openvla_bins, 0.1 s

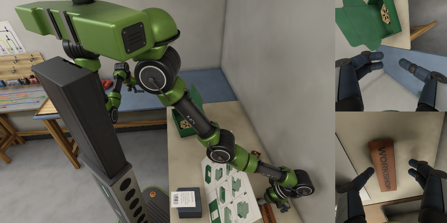R 482 451 890, 17 76 63, 98 -9 -16, 76, tips 0 -47 146, 12 46 147, -12 46 147. L -155 -150 1356, 80 44 42, -59 39 71, 30, tips 0 24 130, 12 -23 130, -12 -23 130. Base. Camera 992, -10 -77 -63

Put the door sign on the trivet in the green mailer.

126 131 130 128 126 130 154 128 128 128 128 128 128 128 128 128 128 128 128 128 128 128 61 128 128 128 128 128 128 128 128 128 128 128 128
